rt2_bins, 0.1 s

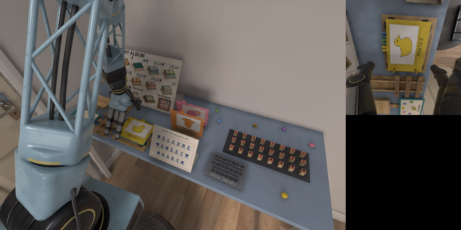R 528 159 888, 0 0 -100, -100 10 0, 148, tips 0 -88 176, 30 125 157, 0 84 178, -30 125 156. Base. Camera 51 -281 1540, 63 26 -73, 34 -94 -4

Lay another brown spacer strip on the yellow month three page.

0 132 139 127 128 128 128 37 128 131 127 128 128 128 128 126 128 128 128 128 128 128 128
